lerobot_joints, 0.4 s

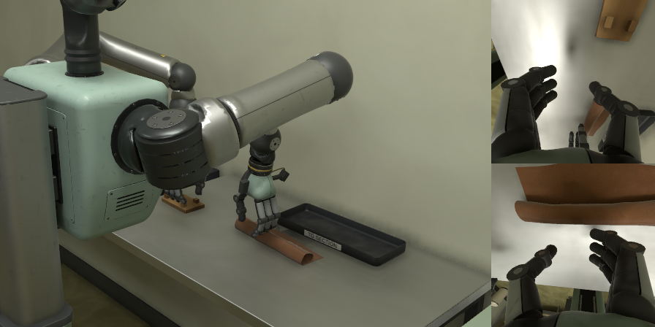R joints 105 9 -120 96 -52 13 -92, 506 26 68, -1 16 -99, 0 -99 -16, 52, tips 0 -35 145, 23 34 146, 0 34 147, -23 34 146. L joints 108 47 -117 117 -71 5 -22, 467 231 96, 1 -4 -100, 100 1 1, 51, tips 0 35 145, 23 -34 146, 0 -34 146, -23 -34 147. Torso joints 727. Base. Camera -534 -1041 759, 65 68 -34, 73 -69 1
{"right_j1.pos": 105.1, "right_j2.pos": 9.4, "right_j3.pos": -119.5, "right_j4.pos": 95.9, "right_j5.pos": -52.3, "right_j6.pos": 13.0, "right_j7.pos": -92.3, "right_grip.pos": 41, "right_thumb_x.pos": 0.0, "right_thumb_y.pos": -35.3, "right_thumb_z.pos": 144.7, "right_index_x.pos": 23.0, "right_index_y.pos": 33.8, "right_index_z.pos": 146.3, "right_middle_x.pos": 0.0, "right_middle_y.pos": 34.1, "right_middle_z.pos": 146.8, "right_ring_x.pos": -23.0, "right_ring_y.pos": 33.7, "right_ring_z.pos": 146.3, "left_j1.pos": 107.9, "left_j2.pos": 47.5, "left_j3.pos": -116.6, "left_j4.pos": 117.1, "left_j5.pos": -70.6, "left_j6.pos": 5.2, "left_j7.pos": -21.6, "left_grip.pos": 40, "left_thumb_x.pos": 0.0, "left_thumb_y.pos": 35.0, "left_thumb_z.pos": 144.6, "left_index_x.pos": 23.0, "left_index_y.pos": -33.6, "left_index_z.pos": 146.2, "left_middle_x.pos": 0.0, "left_middle_y.pos": -33.6, "left_middle_z.pos": 146.4, "left_ring_x.pos": -23.0, "left_ring_y.pos": -33.5, "left_ring_z.pos": 146.5, "t1.pos": 727.2, "forward.pos": 0.0, "left.pos": 0.0, "turn_left.pos": 0.0}

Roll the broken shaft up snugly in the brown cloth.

{"right_j1.pos": 102.2, "right_j2.pos": 6.9, "right_j3.pos": -121.0, "right_j4.pos": 87.7, "right_j5.pos": -50.5, "right_j6.pos": 15.1, "right_j7.pos": -96.5, "right_grip.pos": 41, "right_thumb_x.pos": 0.0, "right_thumb_y.pos": -35.8, "right_thumb_z.pos": 144.6, "right_index_x.pos": 23.0, "right_index_y.pos": 34.1, "right_index_z.pos": 147.1, "right_middle_x.pos": 0.0, "right_middle_y.pos": 34.1, "right_middle_z.pos": 147.1, "right_ring_x.pos": -23.0, "right_ring_y.pos": 33.8, "right_ring_z.pos": 146.4, "left_j1.pos": 107.9, "left_j2.pos": 47.4, "left_j3.pos": -116.6, "left_j4.pos": 117.0, "left_j5.pos": -70.5, "left_j6.pos": 5.2, "left_j7.pos": -21.7, "left_grip.pos": 41, "left_thumb_x.pos": 0.0, "left_thumb_y.pos": 35.4, "left_thumb_z.pos": 144.7, "left_index_x.pos": 23.0, "left_index_y.pos": -34.0, "left_index_z.pos": 146.3, "left_middle_x.pos": 0.0, "left_middle_y.pos": -33.9, "left_middle_z.pos": 146.5, "left_ring_x.pos": -23.0, "left_ring_y.pos": -33.8, "left_ring_z.pos": 146.6, "t1.pos": 727.2, "forward.pos": 0.0, "left.pos": -0.1, "turn_left.pos": 0.0}
